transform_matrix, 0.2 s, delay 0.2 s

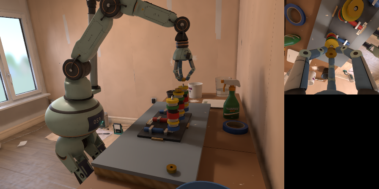R 531 118 1024, -1 1 -100, -100 5 1, 25, tips 0 -21 146, 17 10 146, -18 10 146. Base. Camera 713 -818 1196, -39 88 -25, 92 38 -8
matrix: -0.046 -0.999 -0.005 0.531 -0.999 0.046 0.010 0.118 -0.010 0.006 -1.000 1.024; gripper: 0.025; thumb: 0.000 -0.021 0.146; index: 0.017 0.010 0.146; middle: -0.018 0.010 0.146
base: 0.000 0.000 0.000

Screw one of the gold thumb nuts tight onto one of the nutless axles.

matrix: -0.047 -0.999 -0.005 0.530 -0.999 0.047 0.010 0.117 -0.010 0.006 -1.000 1.009; gripper: 0.011; thumb: 0.000 -0.011 0.142; index: 0.005 0.002 0.141; middle: -0.007 0.003 0.140
